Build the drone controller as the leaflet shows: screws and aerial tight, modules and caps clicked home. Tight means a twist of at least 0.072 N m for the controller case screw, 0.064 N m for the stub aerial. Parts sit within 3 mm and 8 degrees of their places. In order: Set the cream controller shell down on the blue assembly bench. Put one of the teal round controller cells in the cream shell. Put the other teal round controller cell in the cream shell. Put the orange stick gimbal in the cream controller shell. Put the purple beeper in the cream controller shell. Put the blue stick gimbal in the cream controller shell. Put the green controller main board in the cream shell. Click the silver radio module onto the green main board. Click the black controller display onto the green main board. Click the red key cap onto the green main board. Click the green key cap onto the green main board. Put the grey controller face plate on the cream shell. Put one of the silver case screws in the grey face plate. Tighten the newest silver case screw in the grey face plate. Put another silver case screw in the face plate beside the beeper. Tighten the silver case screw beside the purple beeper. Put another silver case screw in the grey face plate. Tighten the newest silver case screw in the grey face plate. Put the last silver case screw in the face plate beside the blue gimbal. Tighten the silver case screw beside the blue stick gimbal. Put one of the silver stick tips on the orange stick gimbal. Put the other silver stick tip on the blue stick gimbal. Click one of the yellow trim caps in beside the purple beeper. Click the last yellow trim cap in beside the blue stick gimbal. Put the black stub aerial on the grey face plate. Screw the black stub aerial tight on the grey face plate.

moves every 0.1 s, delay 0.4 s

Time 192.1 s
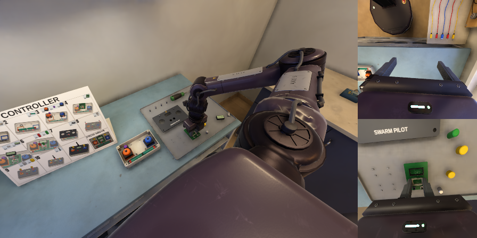C551 R516659351500600500581499559027e579554334 L397608231500600500415500447110e393526158 E454552

R496470498
R489467495
R471477490
R452491485e458495529 Le500500501
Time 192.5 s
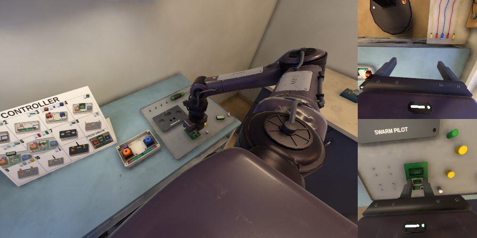C552 R517658351500600501581499559027e579554333 L397608231500600500415500447110e393526158 E454552

R443499483e445493532
R442499484e442493527
R443500481
R443499481
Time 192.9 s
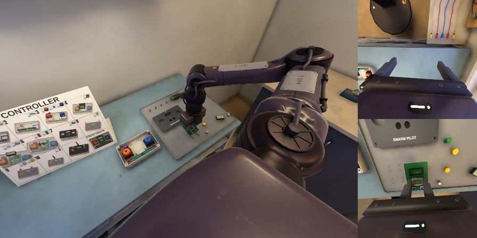C551 R510646350500600501581500559027e577553335 L397608231500600500415500447110e393526159 E454552

R444499481
R444499482500501501500
R443499482
R446502483500500500500
